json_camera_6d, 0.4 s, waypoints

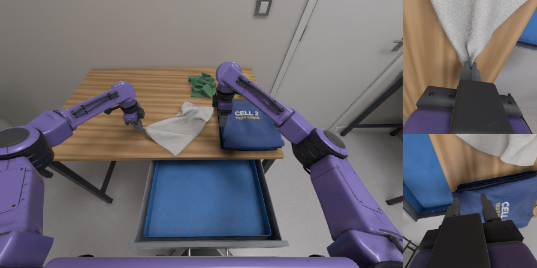R 88 -65 693, 0 62 79, 0 -79 62, 50. L -295 -29 777, 0 62 78, 2 78 -62, 5. Base. Head 0 52. Camera 1487, 0 -62 -79
{"right": {"position": [0.088, -0.065, 0.693], "rotation": [-1.000, 0.000, 0.002, 0.001, -0.787, 0.617], "gripper": 0.050}, "left": {"position": [-0.295, -0.029, 0.777], "rotation": [1.000, -0.019, 0.012, 0.022, 0.785, -0.620], "gripper": 0.005}, "base": [0.000, 0.000, 0.000], "head": [0.000, 0.906]}

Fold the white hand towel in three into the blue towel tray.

{"right": {"position": [0.083, -0.063, 0.694], "rotation": [-1.000, -0.013, 0.013, 0.019, -0.787, 0.617], "gripper": 0.050}, "left": {"position": [-0.299, -0.028, 0.778], "rotation": [1.000, -0.013, 0.004, 0.012, 0.785, -0.619], "gripper": 0.000}, "base": [0.000, 0.000, -0.001], "head": [0.014, 0.894]}
